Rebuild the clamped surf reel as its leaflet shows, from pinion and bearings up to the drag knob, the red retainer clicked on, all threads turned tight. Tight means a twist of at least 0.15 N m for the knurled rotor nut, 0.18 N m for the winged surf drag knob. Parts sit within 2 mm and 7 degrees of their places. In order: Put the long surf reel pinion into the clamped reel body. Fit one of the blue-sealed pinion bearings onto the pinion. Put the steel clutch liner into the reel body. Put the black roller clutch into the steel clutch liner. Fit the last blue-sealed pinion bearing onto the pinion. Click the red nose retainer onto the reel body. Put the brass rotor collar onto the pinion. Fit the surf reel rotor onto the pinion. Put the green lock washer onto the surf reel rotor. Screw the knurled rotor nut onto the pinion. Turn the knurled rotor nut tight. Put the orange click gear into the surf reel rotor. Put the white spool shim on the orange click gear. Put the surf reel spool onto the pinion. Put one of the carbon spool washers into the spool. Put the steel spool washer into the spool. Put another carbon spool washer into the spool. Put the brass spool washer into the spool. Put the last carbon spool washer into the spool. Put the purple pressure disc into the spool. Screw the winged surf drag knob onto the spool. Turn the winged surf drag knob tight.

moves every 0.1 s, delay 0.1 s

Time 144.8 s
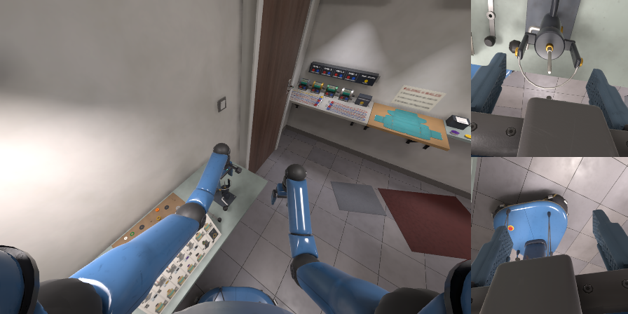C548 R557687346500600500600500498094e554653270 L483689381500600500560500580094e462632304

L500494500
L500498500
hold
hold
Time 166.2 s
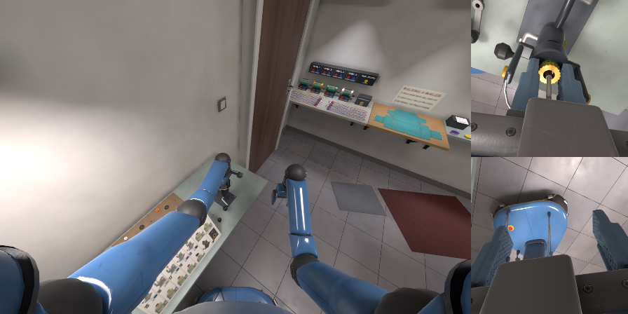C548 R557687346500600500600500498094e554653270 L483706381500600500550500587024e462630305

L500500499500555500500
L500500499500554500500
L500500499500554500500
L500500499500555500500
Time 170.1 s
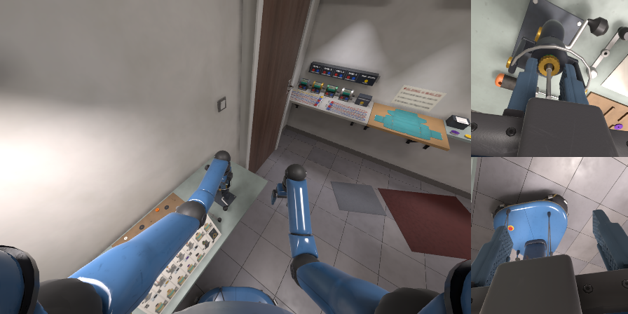C548 R557687346500600500600500498094e554653270 L483702381500600500472500404028e462631305

L500499500500446500500
L500500500500447500500
L500500499500447500500
L500500499500446500500
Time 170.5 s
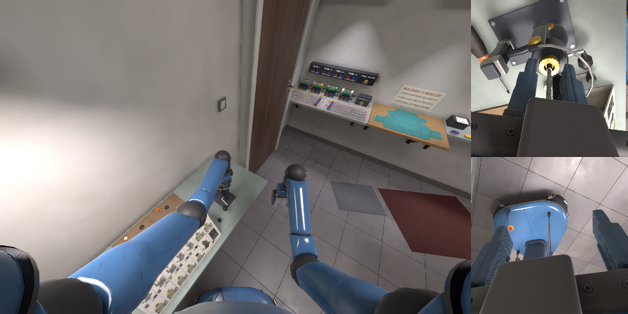C548 R557687346500600500600500498094e554653270 L483702381500600500552500414028e462631305

L500500500500446500500
L500499500500446500500
L500499500500446500500
L500500500500446500500
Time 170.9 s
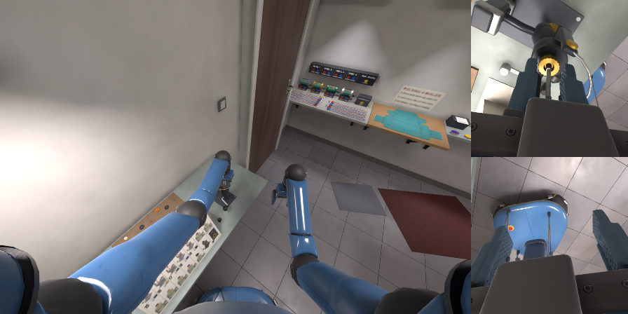C548 R557687346500600500600500498094e554653270 L483702381500600500598500480028e462631305

L500500500500447500500
L500499500500447500500
L500499500501446500500
L500499499501446500500
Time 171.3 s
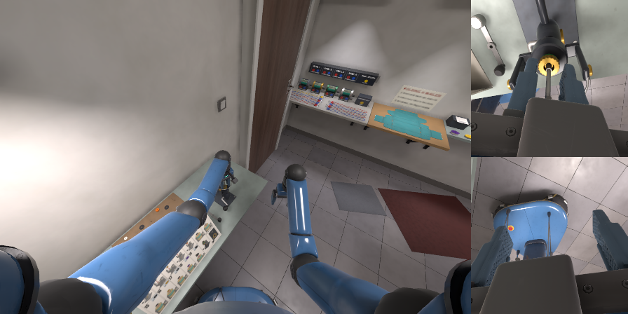C548 R557687346500600500600500498094e554653270 L483702381500600500581501559028e462630305

L500500499500446500500
L499500500500446499500
L499499500500447500500
L500500500500447500500
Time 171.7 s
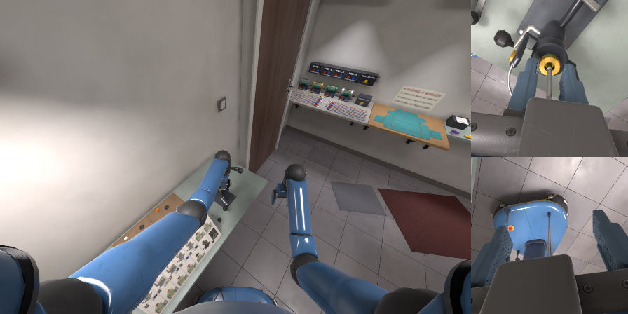C548 R557687346500600500600500498094e554653270 L483702381500600500511500599028e462631305

L501500500500446500500
L500501499500446500500
L500504500500446500500
L500508500500459500500
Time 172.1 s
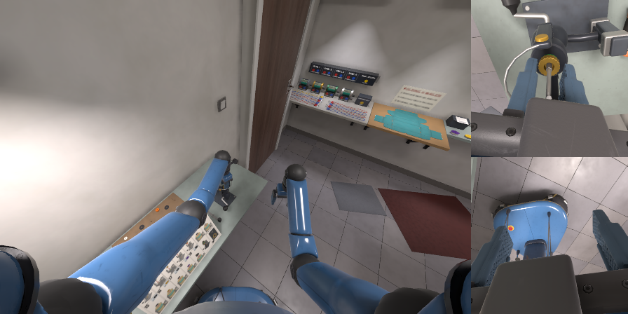C548 R557687346500600500600500498094e554653270 L483702381500600500434500576028e462630305

L500509500500481500500
L500507500
hold
hold
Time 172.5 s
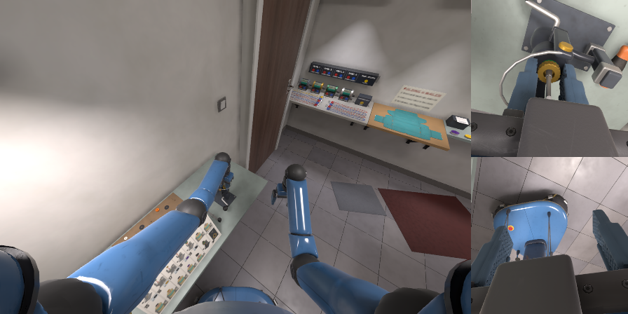C548 R557687346500600500600500498094e554653270 L483706381500600499411500546028e463629306

hold
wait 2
L500500499
hold
hold
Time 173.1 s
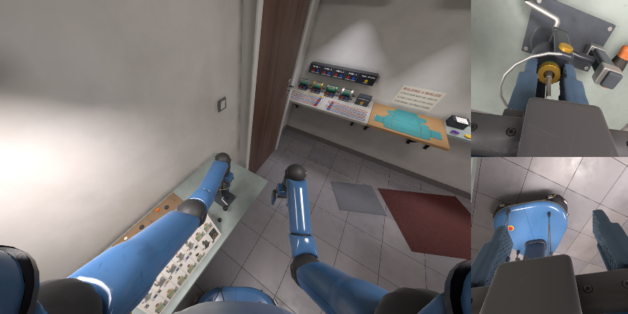C548 R557687346500600500600500498094e554653270 L483706381500600499411500546028e462630306

hold
L501499500500503500487
L500499500500510500500
L500500500500528500500
L500500500500545500500
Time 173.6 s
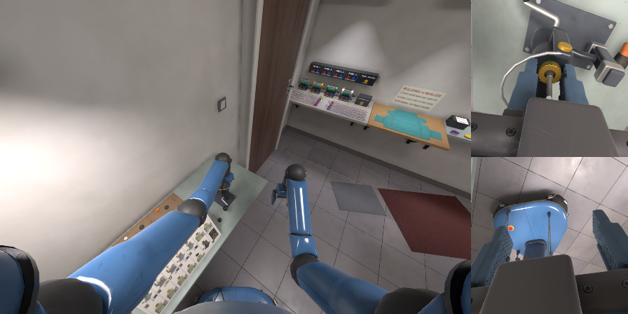C548 R557687346500600500600500498094e554653270 L483706381500600499415500553028e463630306

L500499500500552500500
L501499499500554500500
L501499499500554500500
L501499499500554500500
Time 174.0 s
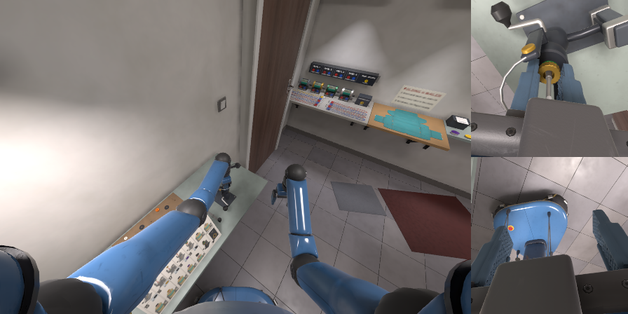C548 R557687346500600500600500498094e554653270 L483706381500600500474500596025e463630306

L500499499500554500500
L500499499500554500500
L501499499500554500500
L501499499500554500500
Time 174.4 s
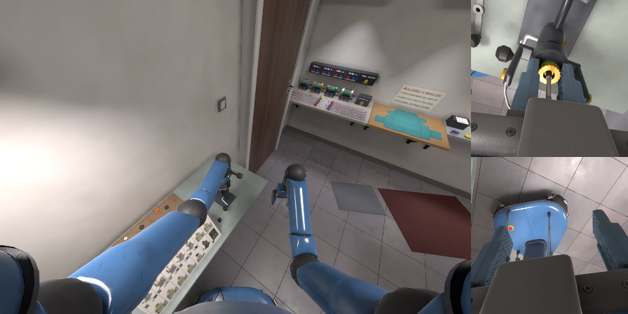C548 R557687346500600500600500498094e554653270 L483706381499600500554500584025e463630305

L501499499500554500500
L501499499500554500500
L500499499500553500500
L500499499499553500500
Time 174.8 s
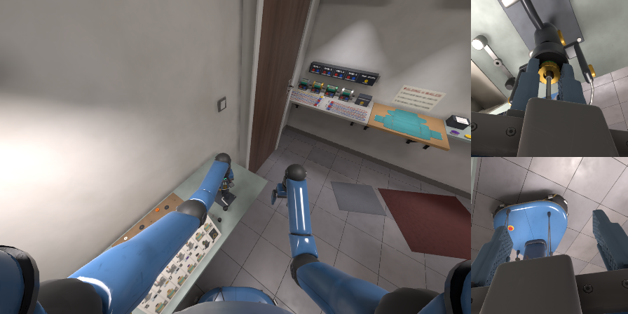C548 R557687346500600500600500498094e554653270 L483706381500600500598500517025e463630305

L500499499499554500500
L500499499500554500500
L500499499500554500500
L500499499500554500500
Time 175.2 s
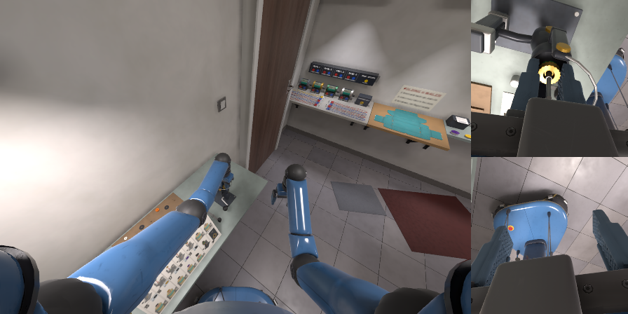C548 R557687346500600500600500498094e554653270 L483706381500600500580500439025e462630305

L500499499500554500500
L500499499500553500500
L500499499500553500500
L500499499500554500500
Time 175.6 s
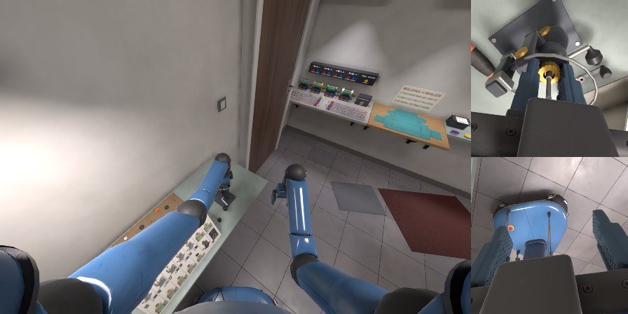C548 R557687346500600500600500498094e554653270 L483706381500600500510500400025e462630305

L500499499500554500500
L500499499500554500500
L500499499500554500500
L500499499500554500500
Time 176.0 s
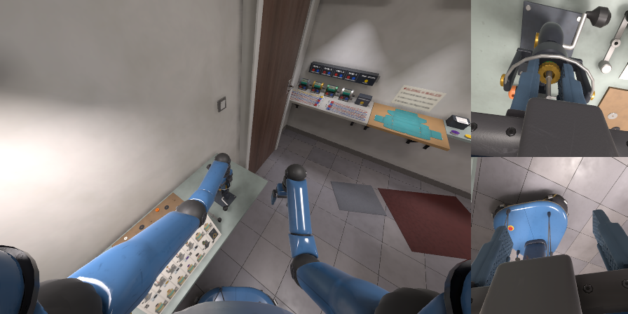C548 R557687346500600500600500498094e554653270 L483706381500600500433500426025e462630305

L500499499500554500500
L500499499500550500500
L500499499500531500500
hold
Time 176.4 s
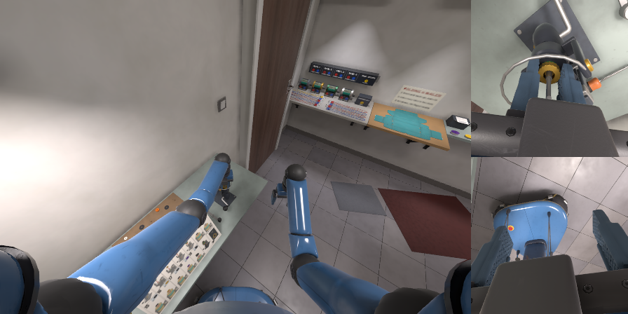C548 R557687346500600500600500498094e554653270 L483706381500600500400500496025e462630305

hold
L500499499500500500500
hold
L500499499500500500510
L500499499500500500503
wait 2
